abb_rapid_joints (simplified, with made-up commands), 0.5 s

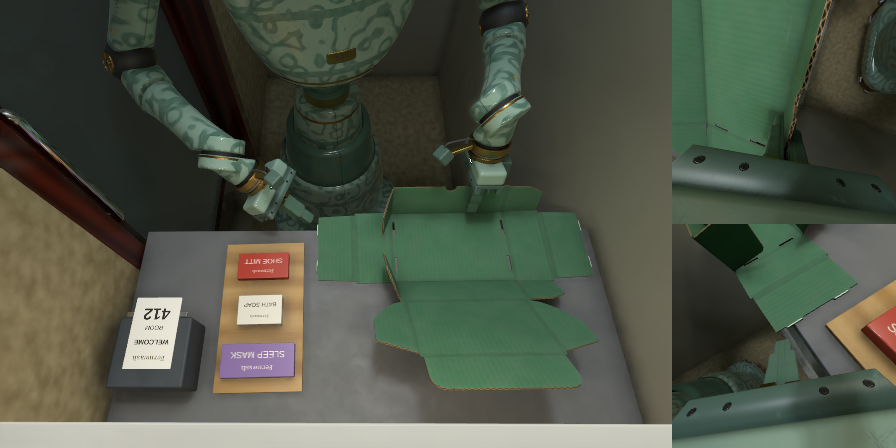R joints -5 31 -22 112 62 -58 -16, 375 -147 849, 43 56 -71, 80 -60 0, 0. L joints 20 21 -30 103 56 -106 -40, 457 172 873, 30 -10 -95, -91 27 -32, 3. Torso joints 415. Base. Camera 761 -179 1597, -42 10 -90, 28 96 -2
T_ROB_R: MoveAbsJ [-4.9,31.4,-22.0,111.7,62.3,-58.3,-16.3], v10, fine, tool0;
T_ROB_R: g_MoveTo 0.0;
T_ROB_L: MoveAbsJ [20.0,21.2,-30.2,103.2,55.7,-106.3,-39.5], v10, fine, tool0;
T_ROB_L: g_MoveTo 3.3;
Set_torso [414.8];
Set_base [0.0,0.0,0.0];

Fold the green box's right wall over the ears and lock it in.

T_ROB_R: MoveAbsJ [2.4,29.4,-25.8,106.4,66.3,-59.6,-19.1], v80, fine, tool0;
T_ROB_R: g_MoveTo 15.0;
T_ROB_L: MoveAbsJ [20.2,21.0,-30.3,102.9,55.9,-106.6,-39.5], v10, fine, tool0;
T_ROB_L: g_MoveTo 5.7;
Set_base [0.1,0.0,0.0];
